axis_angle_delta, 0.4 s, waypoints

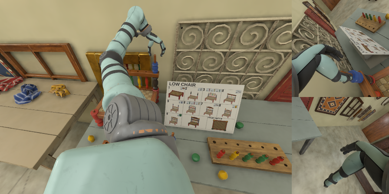R 535 -212 398, -1 0 -100, 100 0 -1, 81, tips 13 -10 103, 18 89 104, 3 90 105. L 180 732 414, -4 -1 -100, -97 25 3, 50, tips 13 -8 105, 20 -70 105, 6 -70 106. Base. Head 81 43. Camera 42 84 711, 6 72 -69, 99 -15 -7

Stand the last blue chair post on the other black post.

right position: 0.0 0.0 0.0
left position: 0.5 -13.0 -9.9; rotation: -0.02 -0.05 -1.00 22.6; gripper: 5.1; thumb: 0.0 0.1 0.0; index: 0.0 0.0 0.0; middle: 0.0 0.0 0.0
base: 0.0 0.0 0.0
